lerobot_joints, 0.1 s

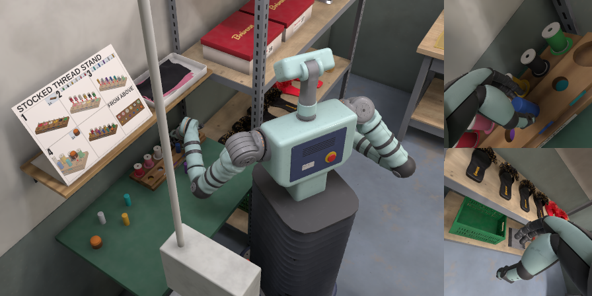R joints -38 30 -5 136 28 -62 34, 223 -300 9, 0 0 -100, 100 1 0, 55, tips 13 5 105, 18 73 105, 3 73 106. L joints 20 25 -5 101 35 -100 71, 511 327 70, 0 0 -100, -89 -45 0, 35, tips 13 -15 105, 17 -63 105, 3 -63 105. Torso joints 285. Base. Camera -938 770 1544, 64 -30 -71, -44 -90 -2
{"right_j1.pos": -38.0, "right_j2.pos": 29.7, "right_j3.pos": -5.4, "right_j4.pos": 136.4, "right_j5.pos": 28.2, "right_j6.pos": -61.6, "right_j7.pos": 34.2, "right_grip.pos": 69, "right_thumb_x.pos": 12.8, "right_thumb_y.pos": 5.3, "right_thumb_z.pos": 104.7, "right_index_x.pos": 17.8, "right_index_y.pos": 73.3, "right_index_z.pos": 105.4, "right_middle_x.pos": 3.4, "right_middle_y.pos": 73.3, "right_middle_z.pos": 105.6, "left_j1.pos": 20.0, "left_j2.pos": 25.4, "left_j3.pos": -5.4, "left_j4.pos": 100.7, "left_j5.pos": 35.3, "left_j6.pos": -100.3, "left_j7.pos": 70.7, "left_grip.pos": 44, "left_thumb_x.pos": 12.7, "left_thumb_y.pos": -15.2, "left_thumb_z.pos": 104.6, "left_index_x.pos": 17.5, "left_index_y.pos": -63.3, "left_index_z.pos": 105.5, "left_middle_x.pos": 3.0, "left_middle_y.pos": -63.0, "left_middle_z.pos": 105.1, "t1.pos": 284.7, "forward.pos": 0.0, "left.pos": 0.0, "turn_left.pos": 0.0}

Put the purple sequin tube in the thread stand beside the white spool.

{"right_j1.pos": -38.0, "right_j2.pos": 29.7, "right_j3.pos": -5.4, "right_j4.pos": 136.4, "right_j5.pos": 28.2, "right_j6.pos": -61.6, "right_j7.pos": 34.2, "right_grip.pos": 69, "right_thumb_x.pos": 12.9, "right_thumb_y.pos": 5.1, "right_thumb_z.pos": 104.6, "right_index_x.pos": 17.8, "right_index_y.pos": 74.0, "right_index_z.pos": 105.4, "right_middle_x.pos": 3.4, "right_middle_y.pos": 73.5, "right_middle_z.pos": 105.6, "left_j1.pos": 20.2, "left_j2.pos": 25.3, "left_j3.pos": -5.2, "left_j4.pos": 100.8, "left_j5.pos": 35.5, "left_j6.pos": -100.7, "left_j7.pos": 70.7, "left_grip.pos": 45, "left_thumb_x.pos": 12.8, "left_thumb_y.pos": -14.5, "left_thumb_z.pos": 104.6, "left_index_x.pos": 17.4, "left_index_y.pos": -64.2, "left_index_z.pos": 105.4, "left_middle_x.pos": 3.1, "left_middle_y.pos": -63.1, "left_middle_z.pos": 105.0, "t1.pos": 284.7, "forward.pos": 0.1, "left.pos": -0.2, "turn_left.pos": 0.0}
